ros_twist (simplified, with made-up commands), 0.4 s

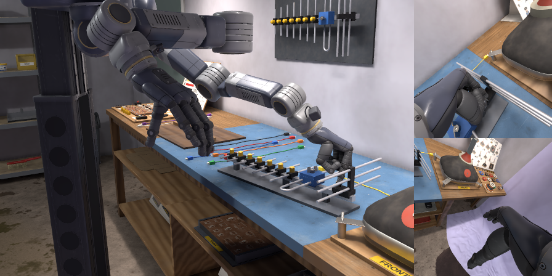R 292 -461 263, 0 0 -100, 94 -34 -1, 96, tips 15 -12 123, 21 106 124, 4 106 125, -13 107 122, -28 104 102. L 641 -159 84, 4 -20 -98, -98 -21 0, 0, tips 21 -44 80, 17 -49 125, 6 -44 75, -10 -40 66, -23 -39 59. Base. Camera 412 -1166 452, -9 96 -24, 100 9 -4

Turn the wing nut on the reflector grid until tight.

right_twist: {linear: {x: 0.000, y: 0.000, z: 0.000}, angular: {x: 0.00, y: 0.00, z: 0.00}}
right_gripper: {position: 0.096}
right_thumb: {thumb_x: 0.000, thumb_y: 0.000, thumb_z: 0.000}
right_index: {index_x: 0.000, index_y: 0.000, index_z: 0.000}
right_middle: {middle_x: 0.000, middle_y: 0.000, middle_z: 0.000}
right_ring: {ring_x: 0.000, ring_y: 0.000, ring_z: 0.000}
right_little: {little_x: 0.000, little_y: 0.000, little_z: 0.000}
left_twist: {linear: {x: -0.017, y: 0.019, z: 0.023}, angular: {x: 0.00, y: 0.00, z: 0.00}}
left_gripper: {position: 0.000}
left_thumb: {thumb_x: 0.000, thumb_y: 0.000, thumb_z: 0.000}
left_index: {index_x: 0.000, index_y: 0.000, index_z: 0.000}
left_middle: {middle_x: 0.000, middle_y: 0.000, middle_z: 0.000}
left_ring: {ring_x: 0.000, ring_y: 0.000, ring_z: 0.000}
left_little: {little_x: 0.000, little_y: 0.000, little_z: 0.000}
cmd_vel: {linear: {x: 0.000, y: 0.000}, angular: {z: 0.000}}
